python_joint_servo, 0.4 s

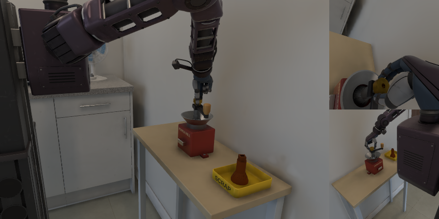R joints 122 43 -138 115 90 -23 18, 478 -98 192, 0 -1 -100, 63 78 0, 24, tips 11 20 104, 20 57 105, 5 57 105, -8 34 48, -18 35 44. Torso joints 703. Base. Camera 42 -771 386, 40 87 -28, 91 -41 1
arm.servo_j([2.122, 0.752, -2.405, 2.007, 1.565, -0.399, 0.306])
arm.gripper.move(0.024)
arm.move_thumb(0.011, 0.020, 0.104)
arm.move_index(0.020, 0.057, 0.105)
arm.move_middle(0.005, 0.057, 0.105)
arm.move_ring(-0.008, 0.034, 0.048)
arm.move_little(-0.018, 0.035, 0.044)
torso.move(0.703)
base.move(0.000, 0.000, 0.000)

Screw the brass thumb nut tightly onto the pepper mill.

arm.servo_j([1.951, 0.780, -2.134, 2.167, 0.956, -0.924, 1.345])
arm.gripper.move(0.009)
arm.move_thumb(0.017, 0.044, 0.096)
arm.move_index(0.018, 0.044, 0.102)
arm.move_middle(0.005, 0.046, 0.101)
arm.move_ring(-0.009, 0.036, 0.047)
arm.move_little(-0.018, 0.035, 0.043)
